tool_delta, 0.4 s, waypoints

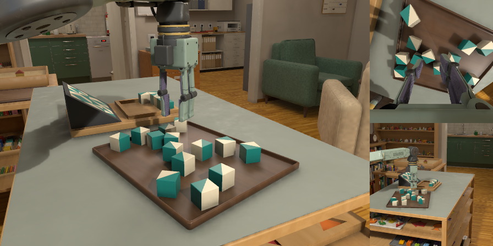R -23 176 598, 0 100 0, 86 1 -52, 40. Base. Camera 272, -1 33 94, 100 2 0

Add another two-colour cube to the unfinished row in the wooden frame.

R487570532500500530500 B500500500
